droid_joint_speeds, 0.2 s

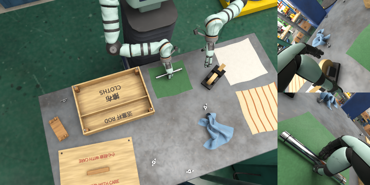R joints 42 21 -65 100 40 -104 112, 423 -6 867, 0 3 -100, 100 -5 0, 24, tips 13 20 105, 17 57 106, 3 57 105. L joints 43 54 -39 124 73 -102 85, 453 174 1032, 0 0 -100, -98 17 0, 81, tips 13 10 103, 18 -89 104, 3 -90 105. Torso joints 336. Base. Camera 859 -358 2091, -29 10 -95, 31 95 1

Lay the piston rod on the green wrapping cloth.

[0.03, 0.01, 0.02, -0.05, 0.01, 0.06, -0.05, 0.72, 0.001, 0.007, 0.002, 0.000, 0.000, 0.000, 0.000, 0.000, 0.000, 0.00, 0.00, 0.00, 0.00, 0.00, 0.00, 0.00, 0.00, 0.000, 0.000, 0.000, 0.000, 0.000, 0.000, 0.000, 0.000, 0.000, 0.000, 0.000, 0.000, 0.00]
